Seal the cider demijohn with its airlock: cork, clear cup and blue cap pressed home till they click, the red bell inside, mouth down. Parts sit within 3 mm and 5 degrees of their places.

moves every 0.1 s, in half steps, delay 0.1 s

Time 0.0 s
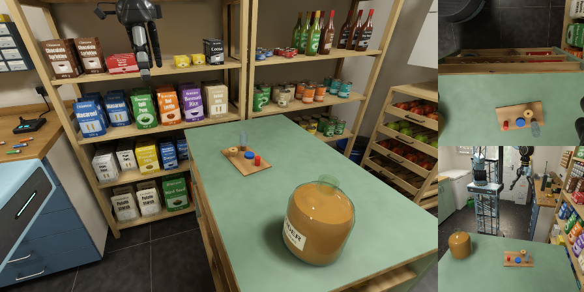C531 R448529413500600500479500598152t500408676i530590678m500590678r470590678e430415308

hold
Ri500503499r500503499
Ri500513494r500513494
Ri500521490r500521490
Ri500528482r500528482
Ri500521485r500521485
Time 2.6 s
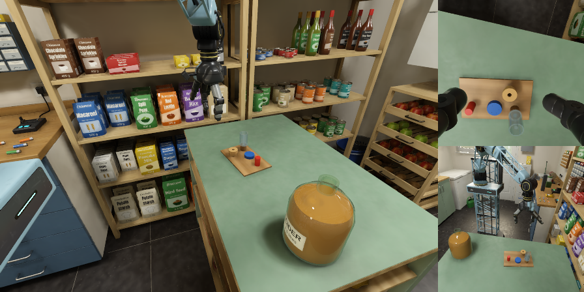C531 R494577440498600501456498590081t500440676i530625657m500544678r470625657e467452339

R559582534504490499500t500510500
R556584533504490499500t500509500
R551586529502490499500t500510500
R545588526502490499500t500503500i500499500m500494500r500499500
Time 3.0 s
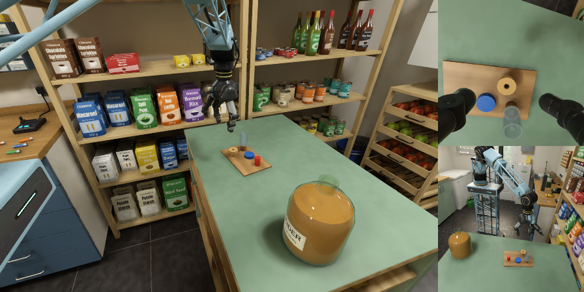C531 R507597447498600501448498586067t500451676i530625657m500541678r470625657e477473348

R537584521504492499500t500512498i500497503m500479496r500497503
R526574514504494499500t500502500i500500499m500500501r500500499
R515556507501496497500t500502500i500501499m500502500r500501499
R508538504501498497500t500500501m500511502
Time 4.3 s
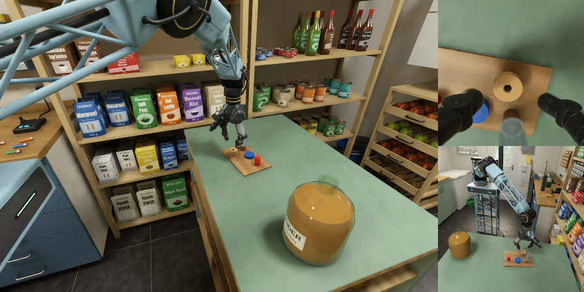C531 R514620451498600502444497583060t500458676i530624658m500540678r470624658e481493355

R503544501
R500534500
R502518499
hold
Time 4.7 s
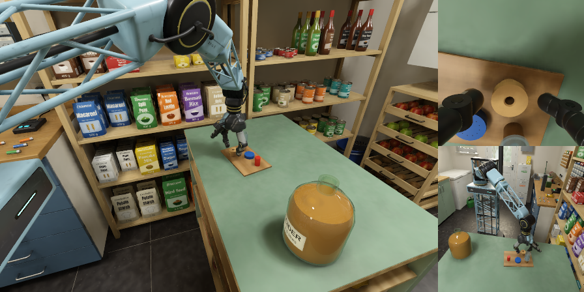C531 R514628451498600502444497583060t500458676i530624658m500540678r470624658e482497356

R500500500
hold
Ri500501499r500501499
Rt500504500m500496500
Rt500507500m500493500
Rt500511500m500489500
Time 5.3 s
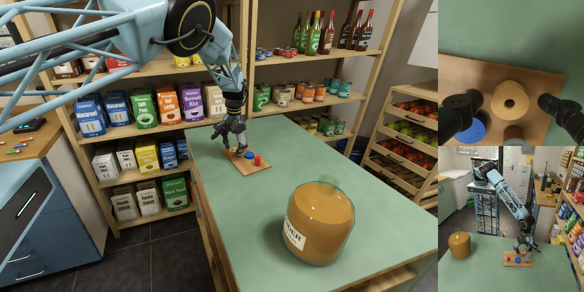C531 R514629451498600502444497583057t500459676i530623659m500539678r470623659e482498357

Rt500512500m500488500
Rt500512500m500488500
Rt500503499m500496499
Rt500507498i500499500m500487496r500499500
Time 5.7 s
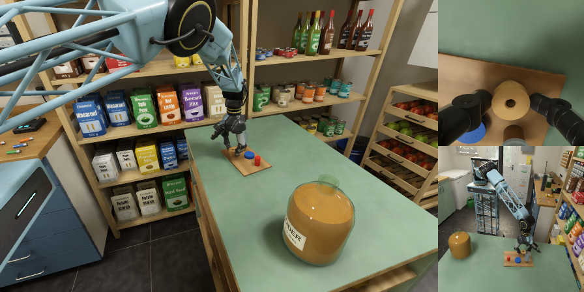C531 R514629451498600502444497583037t500468676i530623659m500529679r470623659e482498357

Rt500514495i500496503m500476491r500496503
Rt500519493i500492506m500471488r500492506
Ri500493505m500472489r500493505
R501484497t500520493i500495503m500471489r500495503e507494491
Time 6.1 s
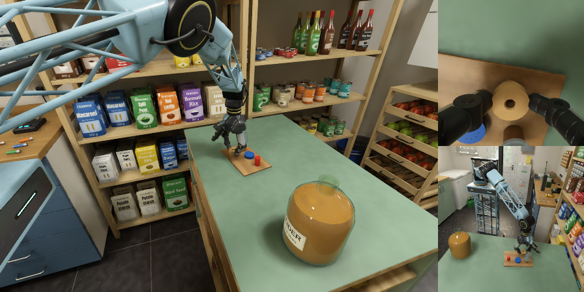C531 R514629451498600502444497583035t500469676i530615665m500527678r470615665e482498357

R502462495i500499501r500499501e507478485
R510438475i500501499r500501499e508450469
R520426448t500519494e513428453
R533424427
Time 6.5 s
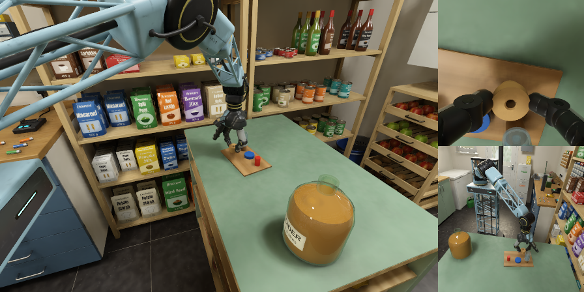C531 R515620448499600503444497583034t500470675i530607671m500527678r470607671e484488350

R539430414i500497502r500497502
R540438409i500494503r500494503
R539442407
R541444407
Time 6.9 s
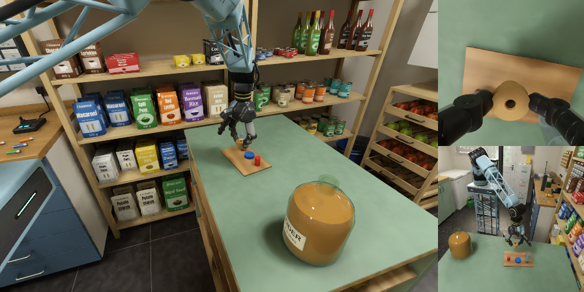C531 R523606430499600503444497583034t500470675i530604672m500527678r470604672e487472335

R542446404i500496502r500496502
R542448404i500495502r500495502
R542450404
R544450404498498501500i500496502r500496502
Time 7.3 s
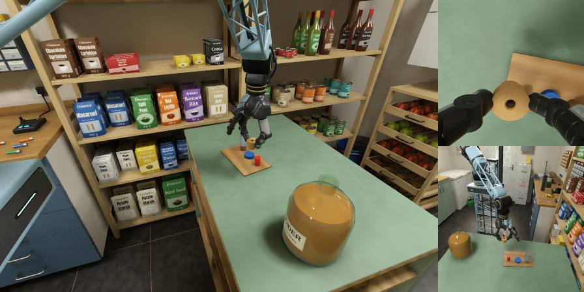C531 R532594410499600503444497583034t500470675i530598675m500527678r470598675e489460319

R544452404
R544454404
R542454404
R542454402
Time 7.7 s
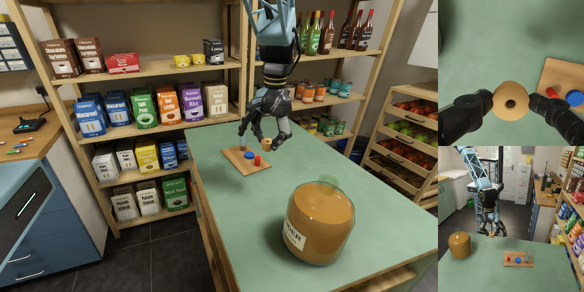C531 R540586392499600503443497582034t500470675i530596676m500527678r470596676e489453307

R542456402
R543456402
R543458402
R544456404
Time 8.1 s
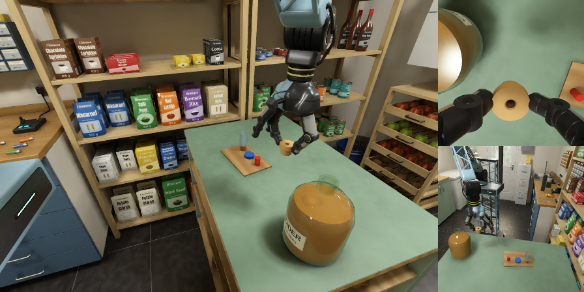C531 R550575369499600503443497582034t500470675i530596676m500527678r470596676e487445289

R544458404e494482434
R539462412
R534468422
R526474442
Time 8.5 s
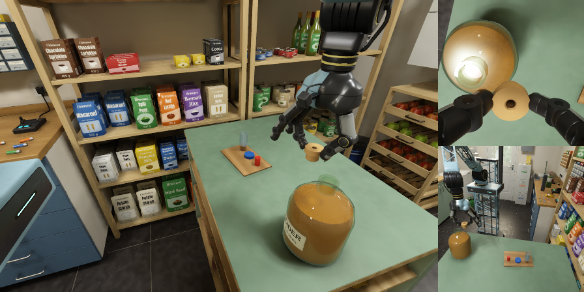C531 R558567352498600503443497582034t500470675i530596676m500527678r470596676e485442279

R517482460
R511492477
hold
hold
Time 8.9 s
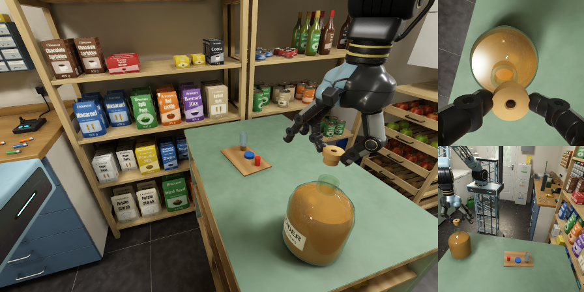C531 R562563342498600503443497582034t500470675i530596676m500527678r470596676e484440274

R500504500
R503520497
R504538494
R504544494
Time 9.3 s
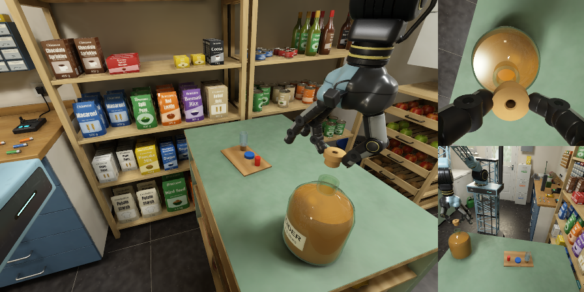C531 R562566341498600502443497582034t500470675i530596676m500527678r470596676e486442274

R502538495
R501530497
R500526500
R500522500
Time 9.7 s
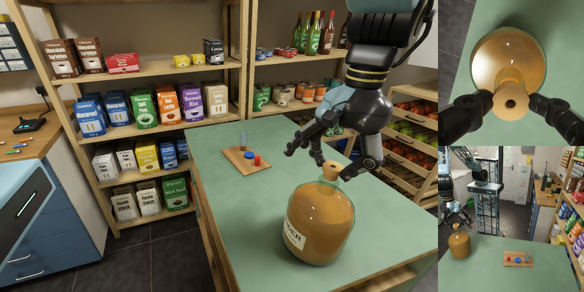C531 R563574341498600502443497582034t500470675i530596676m500527678r470596676e489445275

R499518498
R499518498
R500518500
R500512500
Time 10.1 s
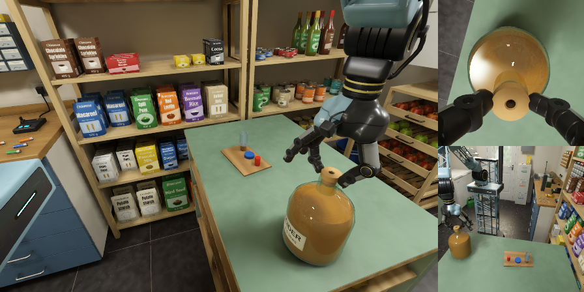C531 R563578341498600502443497582034t500470675i530596676m500527678r470596676e490446275

hold
hold
Rt500515496i500499500m500478493r500499500
Rt500505499m500492498
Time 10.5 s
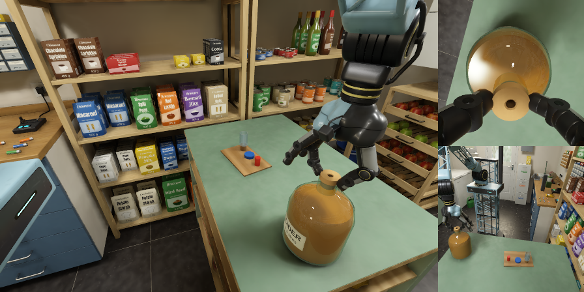C531 R563579341498600502443497582034t500470675i530596676m500527678r470596676e490447275

Rt500499500i500501500m500500501r500501500
Ri500501500m500501500r500501500
Rt500499500
Rt500499500m500500499
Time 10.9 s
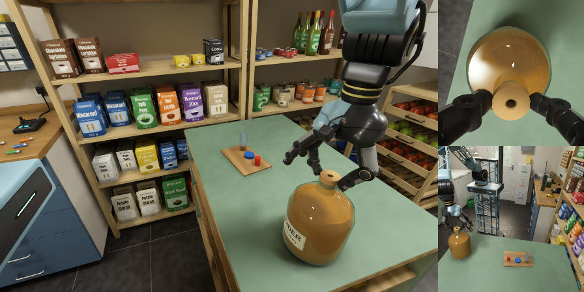C531 R563579341498600502443497582038t500468676i530596676m500529679r470596676e490447275

Rt500497500m500502499
R500498500t500493500i500509495m500507500r500509495
R500484500t500490500i500516491m500510500r500516491
R501470497t500493500i500521487m500507500r500521487
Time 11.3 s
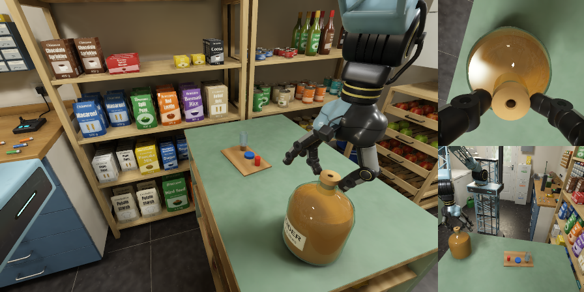C531 R563579341498600502443497582046t500464676i530599674m500533678r470599674e490446275

R508464487499500498500t500497500i500519487r500519487
R517468475t500499500i500513490r500513490
R523482464497500499500i500508493r500508493
R524498462497500499500r500505496
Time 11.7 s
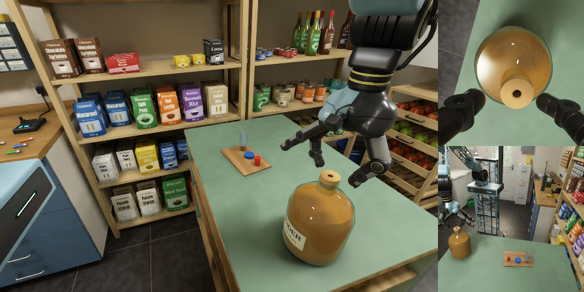C531 R565572337499600502443498582056t500459676i530621660m500539678r470621660e488444273

R518512474497500499500i500503497
R510520488
R503522497
R499520498
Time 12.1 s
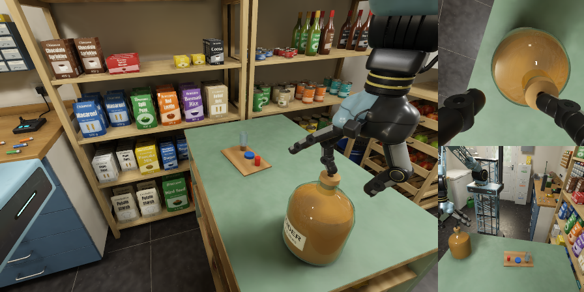C531 R568575332499600501443499582056t500459676i530624657m500539678r470625657e490446272

R499522498
R499528498
R501526496m500501502
Rm500502504
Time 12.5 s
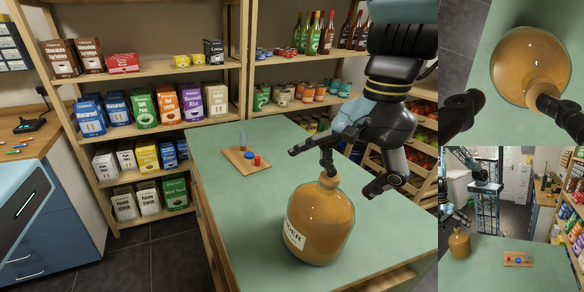C531 R568576333499600502443498582055t500459676i530624657m500537675r470625657e490446271

hold
Rm500502505
R499520496t500499500m500503505
R499500496
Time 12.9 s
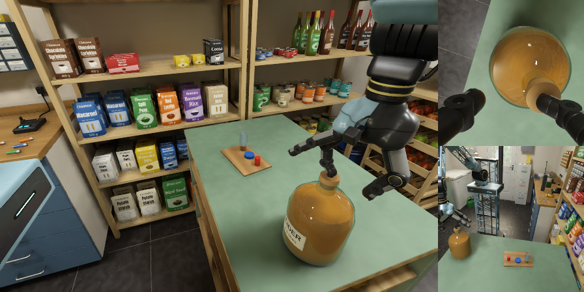C531 R568576333499600503443497582056t500459676i530624657m500538676r470625657e490447270

R497478503
R486460533
R477446566m500500499
R470460589m500499498
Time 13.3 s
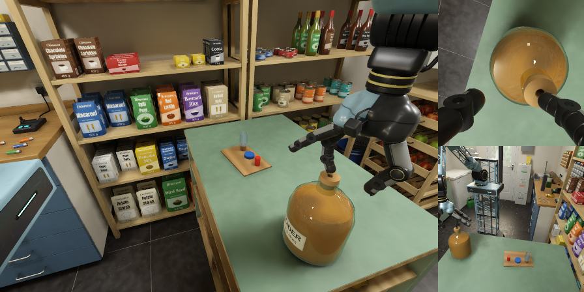C531 R567570337499600501443499582059t500459676i530624657m500541681r470625657e487443275

R468484601
R467498605m500499498
R467502605500498500500
R466506606e509520554
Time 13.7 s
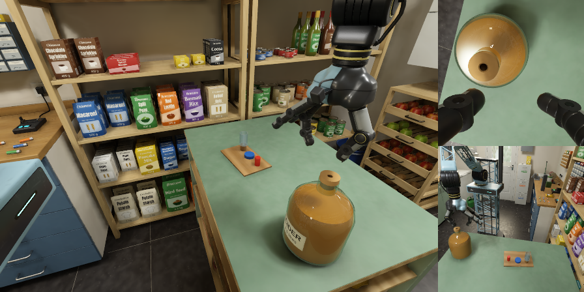C531 R560566358500600500443500582058t500459676i530625657m500540678r470625657e487444287

R467510605
R467512605503498501500
R467514603
R467516603
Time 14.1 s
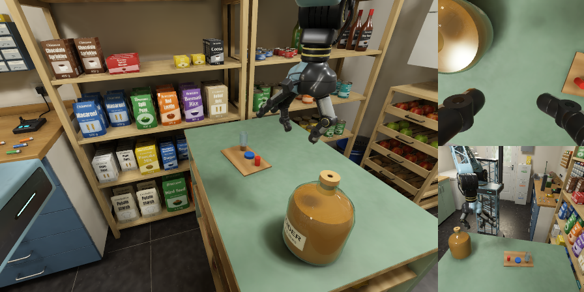C531 R553568380499600501442499582057t500459676i530625657m500539678r470625657e489450300

R467520603
R467522605502498499500
R467524603
R468524601503498501500
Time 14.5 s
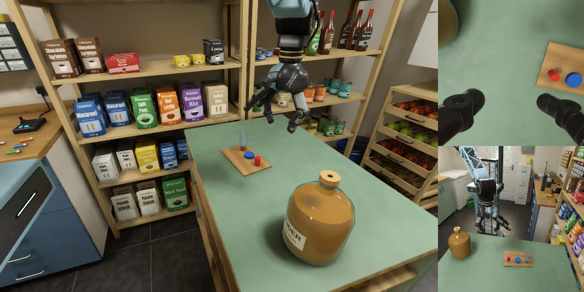C531 R547573403499600501442499581057t500459676i530625657m500539678r470625657e489457315

R468526601
R468530601
R468534601502498499500
R468536601
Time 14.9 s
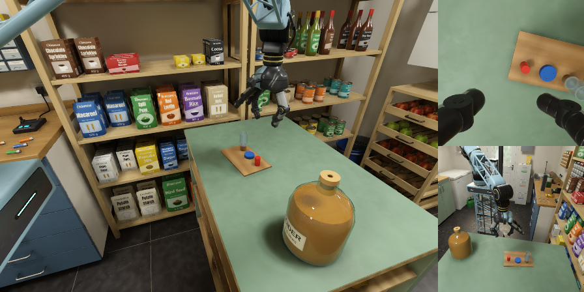C531 R541578421498600501441498581057t500459676i530625657m500539678r470625657e488465327

R469538598
R468544596
R470548594502498499500
R472556589
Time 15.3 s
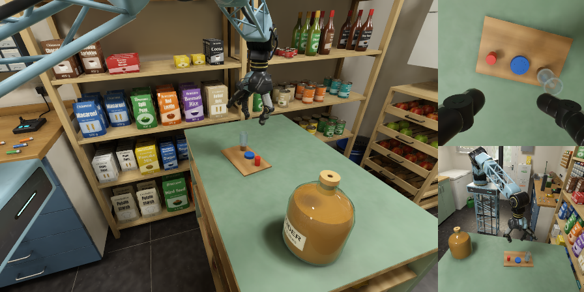C531 R534586442498600502440497580057t500459676i530625657m500539678r470625657e485480343

R476562581
R480566564504500499500
R486562545
R494548524
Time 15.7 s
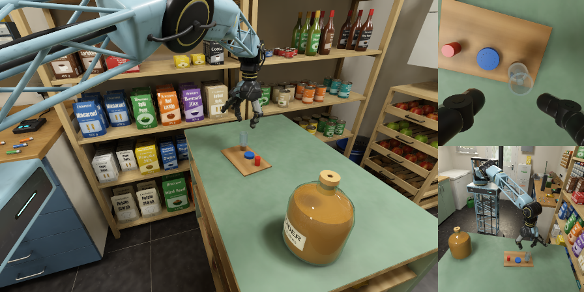C531 R528599460498600502440497580057t500459676i530625657m500539678r470625657e480498358

R497532510
R501516502
hold
hold
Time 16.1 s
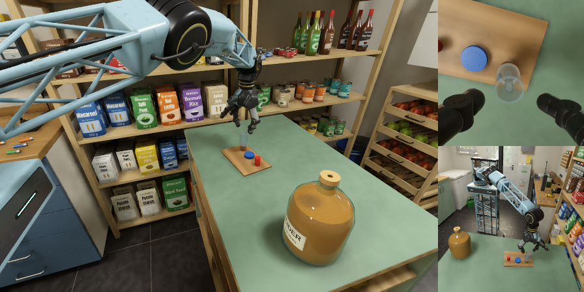C531 R527606463498600503440496580057t500459676i530625657m500539678r470625657e479504361

hold
R499516498
R499534498
R499548498
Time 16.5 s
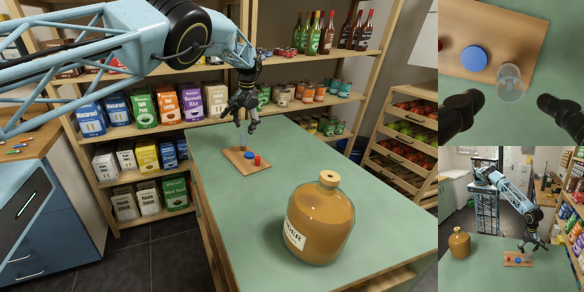C531 R527608463498600503440496580057t500459676i530625657m500539678r470625657e480506361

R499548498
R499538498e509528501
R499526498e508520499
R499514498
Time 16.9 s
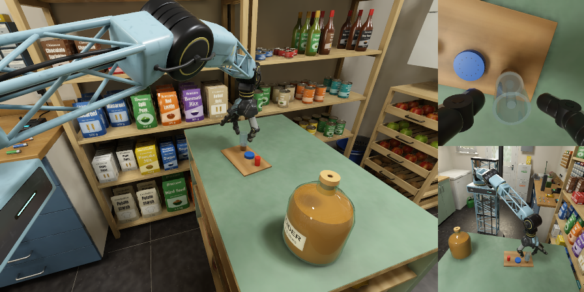C531 R527617462498600503440496580057t500459676i530625657m500539678r470625657e481511361

R498504501
hold
hold
Rt500501500m500499500
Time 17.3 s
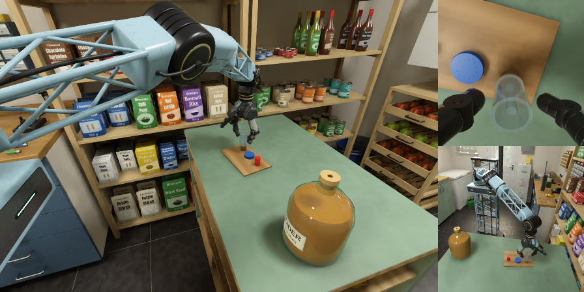C531 R527619462498600503440496580057t500459676i530625657m500539678r470625657e481512362

Rt500505500m500495500
Rt500508500m500492500
Rt500511500m500489500
Rt500512500m500489500
Rt500512500m500489500
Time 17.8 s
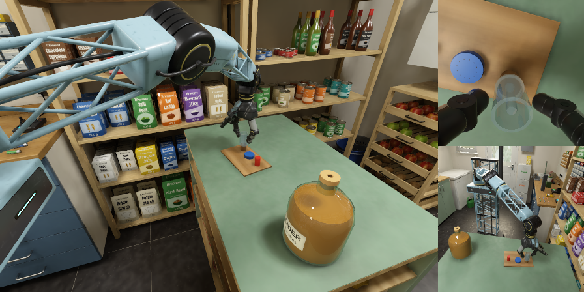C531 R527619462498600503440496580041t500467676i530625657m500531678r470625657e481512361

Rt500502499i500499501m500496499
Rt500511496i500495504m500481493r500497503
Rt500520492i500493506m500466485r500493506
Rt500526489i500492506m500461481r500493506
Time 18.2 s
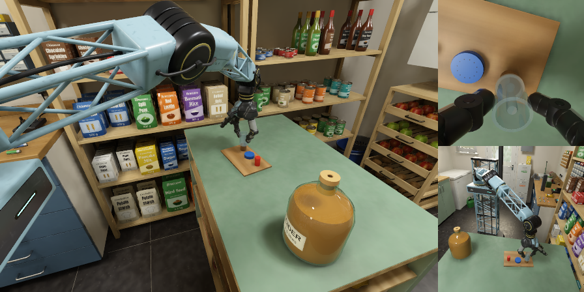C531 R527619462498600503440496580034t500470676i530622659m500527677r470623658e481512361

R500496500i500492506m500462483r500492506
R499482498t500527489i500492506m500461482r500492506
R499468498i500492505r500492506
R502458499t500526490i500492505r500492505
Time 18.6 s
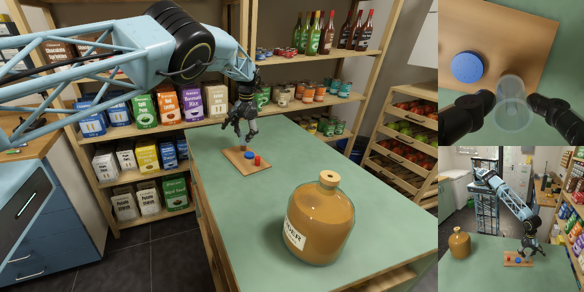C531 R527617462498600503440496580032t500471675i530613666m500527677r470614666e481509361

R501456496i500492505r500492505
R506446481i500492505r500493504
R511436460i500492504r500492504
R519432434i500491504r500493504
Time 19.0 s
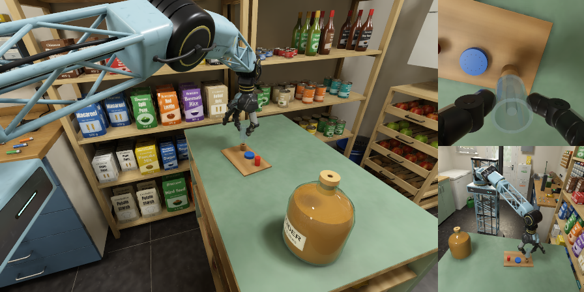C531 R528606460499600503440496580032t500471675i530603672m500527677r470605671e482499356

R523434415499500503500i500492504r500494503
R528438405r500494503
R529442403
R528448401
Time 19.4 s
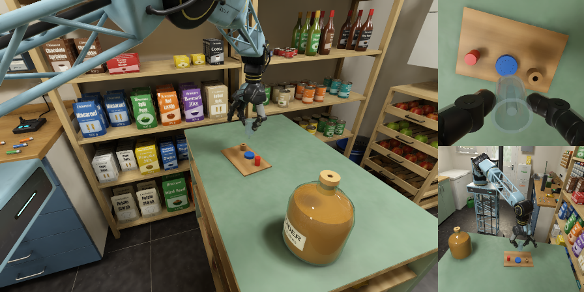C531 R532595445498600503440496580032t500471675i530595676m500527677r470598675e486484345

R528450401
R530452400
R529452398
R529454398
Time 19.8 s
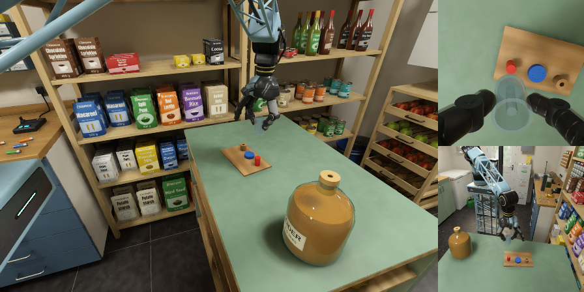C531 R539583421498600504440496580032t500471675i530594676m500527677r470596676e489465324

R529454398e505450420
R531456397498500501500
R531458397
R529458398
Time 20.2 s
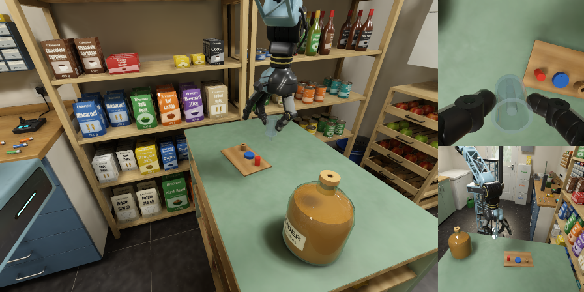C531 R545574402498600503440496580032t500471675i530594676m500527677r470596676e490456311

R529460398
R531460396
R531460396
R531460397
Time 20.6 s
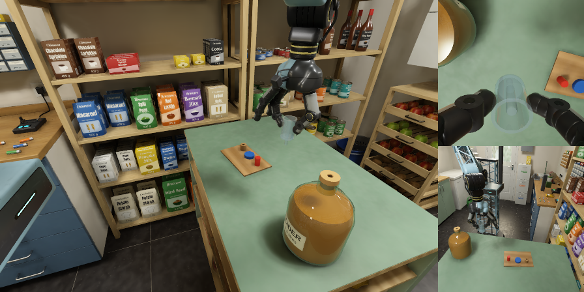C531 R551566381498600503440496580032t500471675i530594676m500527677r470595676e487447296

R531462397
R531462397
R529464398
R527466410
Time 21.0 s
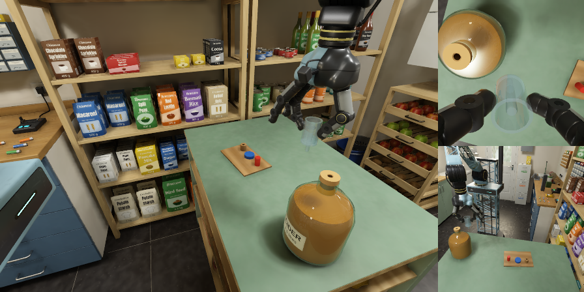C531 R558557356498600503440496580032t500471675i530594676m500527677r470595676e483439279

R522472424
R515480448
R509490465e496496478
R505496483e499500485
